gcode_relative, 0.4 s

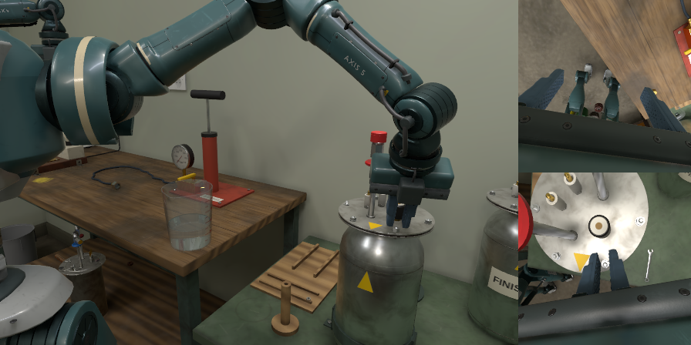R -49 -704 987, 37 -14 -92, -37 -93 -1, 14. L 483 28 1175, 0 0 -100, 0 -100 0, 110. Base. Camera -553 -409 1231, 95 -11 -29, -11 -99 0

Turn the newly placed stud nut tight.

T1 G91 G1 X-20.7 Y8.6 Z0.2 A0.0 B0.0 C0.0 S14.1
M100 (base) 0.3 -0.2 0.0
